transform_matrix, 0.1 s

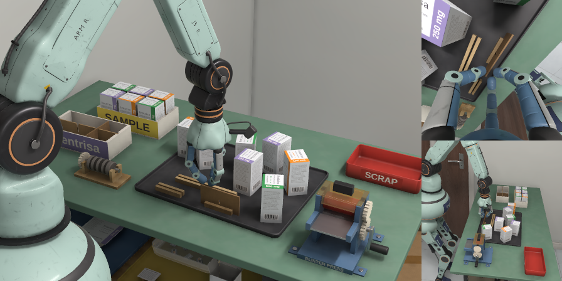R 386 -136 82, 0 0 -100, -100 3 0, 13, tips 0 -20 147, 10 6 147, -10 6 147. Base. Camera -675 -732 843, 77 43 -48, 49 -87 0
matrix: -0.027 -1.000 -0.002 0.386 -1.000 0.027 0.001 -0.136 -0.001 0.002 -1.000 0.082; gripper: 0.013; thumb: 0.000 -0.020 0.147; index: 0.010 0.006 0.147; middle: -0.010 0.006 0.147
base: 0.000 0.000 0.000

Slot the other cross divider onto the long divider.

matrix: -0.026 -1.000 -0.003 0.387 -1.000 0.026 0.001 -0.137 -0.001 0.003 -1.000 0.065; gripper: 0.023; index: 0.016 0.010 0.147; middle: -0.017 0.010 0.147
